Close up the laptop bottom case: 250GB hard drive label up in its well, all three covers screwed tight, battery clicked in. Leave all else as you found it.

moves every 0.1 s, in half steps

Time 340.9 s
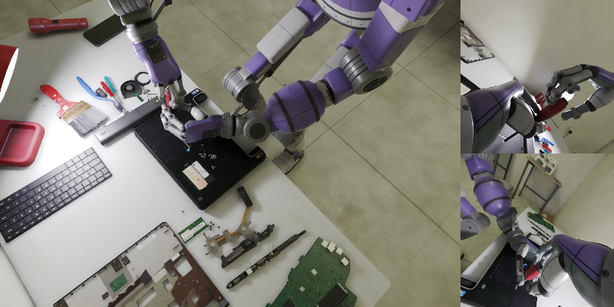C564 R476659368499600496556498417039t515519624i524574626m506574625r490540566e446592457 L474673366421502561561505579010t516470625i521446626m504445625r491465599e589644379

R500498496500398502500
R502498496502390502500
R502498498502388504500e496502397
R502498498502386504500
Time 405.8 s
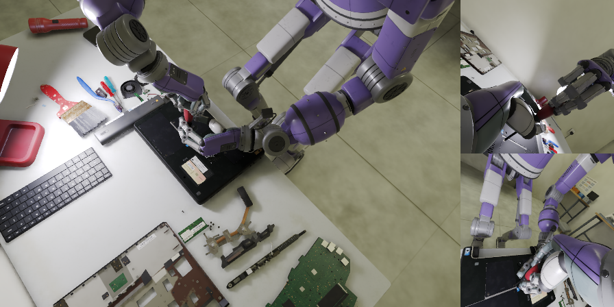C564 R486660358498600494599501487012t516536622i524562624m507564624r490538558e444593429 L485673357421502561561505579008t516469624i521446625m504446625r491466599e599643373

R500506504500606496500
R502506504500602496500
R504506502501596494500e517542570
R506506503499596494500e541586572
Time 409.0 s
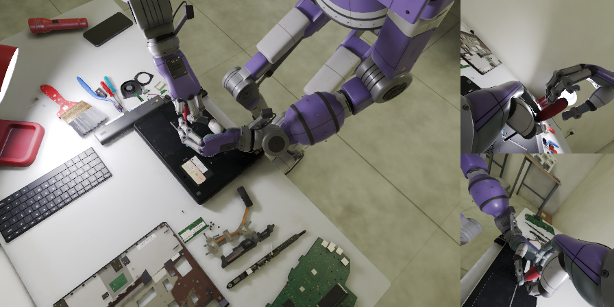C564 R486659359498600497554498416040t515519624i524574625m507575625r490540566e448603449 L485673357421502561561505579009t516469624i521445626m504446625r491466599e599643373

R498498498500400500500
R500498498500392502500
R502498496500388502500
R502498496502388504500
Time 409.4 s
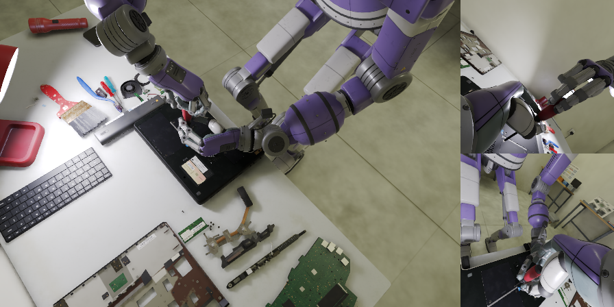C564 R486659358499600495597500476040t515519624i524574625m507575625r490540566e447599433 L485673357421502561561505579009t516469624i521445626m504446625r491466599e599643373

R502498498502388504500e515486393
R500498498502386504500
R500498498502388504500e522474398
R502500498503386506500
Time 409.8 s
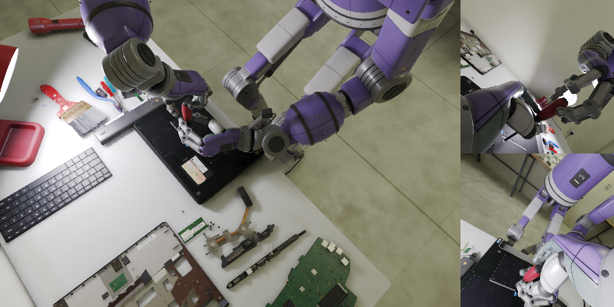C564 R486659358500600495578503563040t515519624i524574625m507575625r490540566e450596413 L485673357421502561561505579009t516469624i521445626m504446625r491466599e599643373

R500498498501386506500e531472415
R500498500501390506500
R502498500501388506500e528472441
R504500498501386506500e526456442
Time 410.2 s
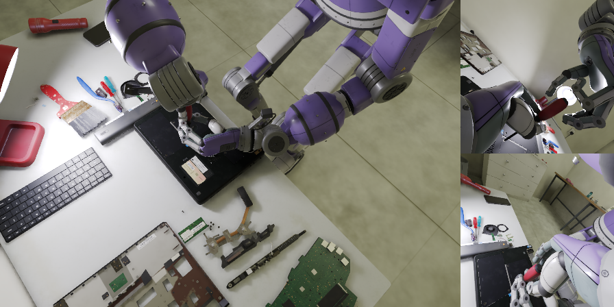C564 R487659358500600496508504600040t515519624i524574625m507575625r490540566e456591397 L485673357421502561561505579009t516469624i521445626m504446625r491466599e599643373

R500498498501410506500
R500498500502444504500
R500500502502476502500
R500500500500492500500
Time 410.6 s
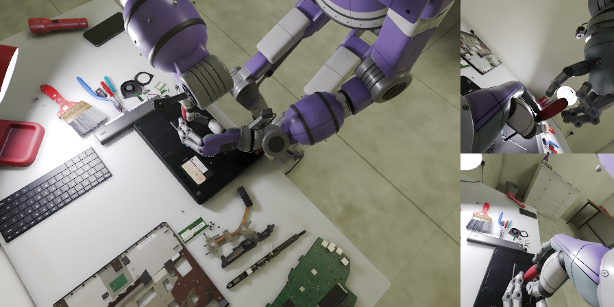C564 R486659358499600496471503596040t515519624i524574625m507575625r490540566e459586392 L485673357421502561561505579009t516469624i521445626m504446625r491466599e598643373

hold
R500500500
hold
Rt500505500i500494500m500495500
R498502498t500511500i500488500m500489500
Rt500511500i500488500m500488500
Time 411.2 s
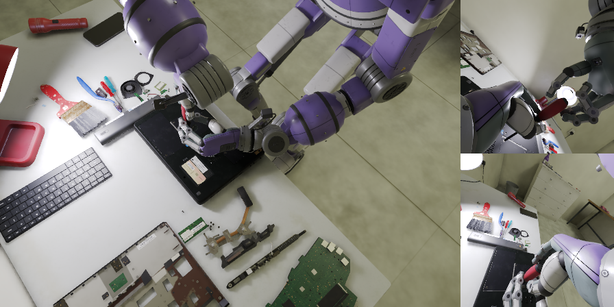C564 R486659358500600496471504596030t515524624i524568626m507570625r490540566e459586392 L485673357421502561561505579009t516469624i521445626m504446625r491466599e598643373

R498504498t500510500i500494500m500495500
R498504498500502500500t500503500i500496500m500495500
R498504498t500505499i499495499m499496499
R500506500t502520492i498487495m499488495r500500498 Li501501499
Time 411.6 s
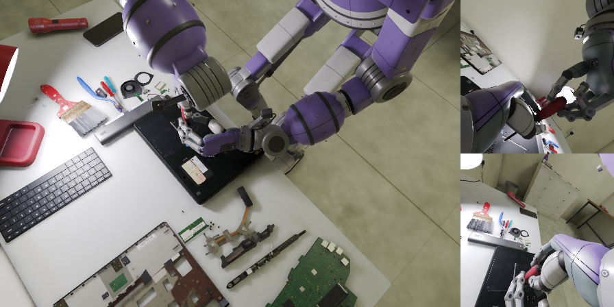C564 R486659357500600496472504596017t515530624i524562626m507562626r490540566e459586392 L485673357421502561561505579009t516469624i521445626m504446625r491466599e598643373

R500506500t505535483i497481492m499483491r500500497 Li501502499
R500506500500502500500r500500497 Li501503499
R500508500t505534484i496481492m499484492r500500497 Li500503499
Rt505533485i495482493r500500497e500498496 Li499504499
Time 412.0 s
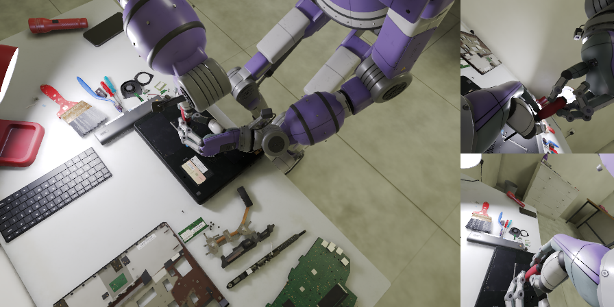C564 R486660357499600496473503596013t515533623i525560625m507561624r490540563e459587392 L485673357421502561561505579009t516469624i522445625m504446625r491466599e598643373

R500508500t505530487i496483493m498485493r500500497
R502508500t505526489i497485494m499487494r500500497 Li498504499
R502508500500502500500t504523491i498486495m500489495r500501497
Rt504521492i498487495m500490496 Li499502500
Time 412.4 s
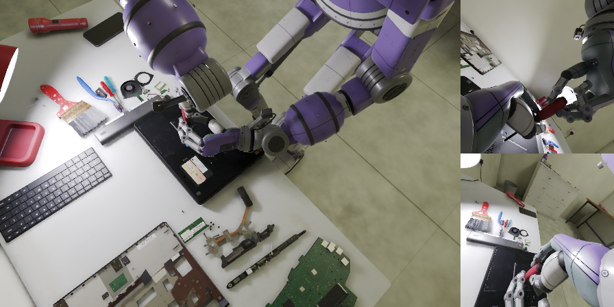C564 R486660357499600496473503596013t515533623i524561625m506560624r490540559e459586391 L485673357421502561561505579008t516469624i520447625m504446625r491466599e599643373

Rt503519494i498487496m500491497r500501498 Li500500501
Ri498488496r500501498 Li502499500
Li503498499
Rt503519494m499492497r500501499 Li504494500
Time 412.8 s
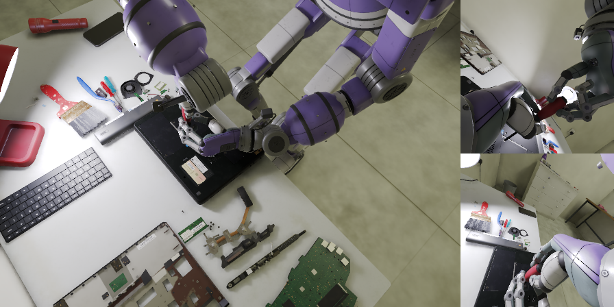C564 R487660357499600496474503596013t515532624i525560625m506560625r490542556e459586391 L485673357421502561561505579009t516469624i522446625m504446625r491466599e599643373

R500508500500502500500t503518494i497489496r500501500 Li503496499
R500508500500532498500 Li500499500
R500508500498576496500t503520493i497488496 Li498503500
R498508502498604496500t504522492i498487495m500491496e480524540 Li497504500
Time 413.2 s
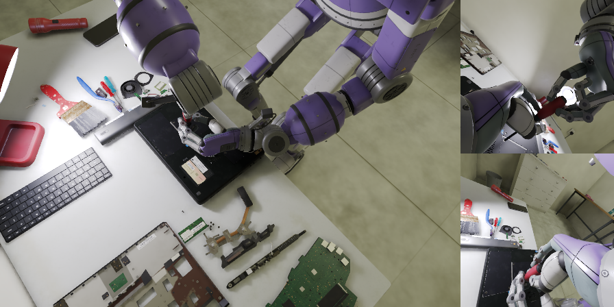C564 R487660357499600496490504599013t515532624i524560625m505560625r490543556e458588394 L485673357421502561561505579010t516469624i523442625m504446625r491466599e599643373

R498508502500612496500t504523491i498486495e473520550 Li498503500
R500508500501614494500e470522561
R500506500499614494500e466522575
R500506502498614496500 Le503500492
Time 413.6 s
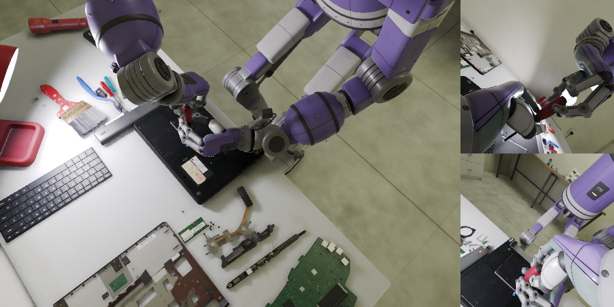C564 R487660357499600496573503568013t515532623i524560625m505560624r490543556e452592406 L485673357421502561561505579009t516469624i521445625m504446625r491466599e599643373

R500506502498614496500
R498506502499614494500t503522492e472514602
R498506502499614494500
R498506502499610494500t503520493i497487496m500492497
